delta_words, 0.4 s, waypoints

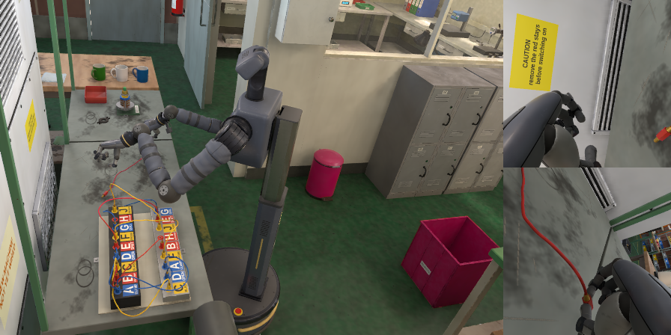R -387 1195 1951, -10 94 33, -96 0 -28, 2, tips 17 34 107, 18 57 108, 7 45 63, -10 43 56, -22 41 51. L -493 1080 1499, -26 79 -56, 96 13 -26, 23, tips 16 -21 106, 17 -73 107, 6 -44 75, -10 -40 66, -21 -39 60. Base. Camera 1237, 8 55 83, 99 -14 0

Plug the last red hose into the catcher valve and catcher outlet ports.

R right 0 tipaway 0 close 2t501511494i502489494m500500500r500500500l500500500 L down 28 near 2 tipnear 4 tipright 2 open 1t500500500i500500500m500500499l501500500
